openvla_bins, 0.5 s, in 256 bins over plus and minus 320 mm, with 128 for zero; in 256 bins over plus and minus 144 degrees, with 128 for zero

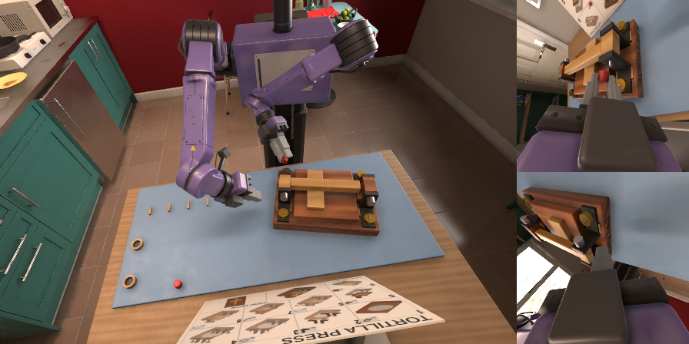R -5 68 716, 63 27 73, -76 38 52, 0. L 85 -49 799, 41 89 -21, -53 42 74, 19. Base. Camera 709, -9 -65 -76

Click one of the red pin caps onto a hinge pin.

150 133 127 133 132 121 0 129 133 130 127 123 128 0 128 128 128
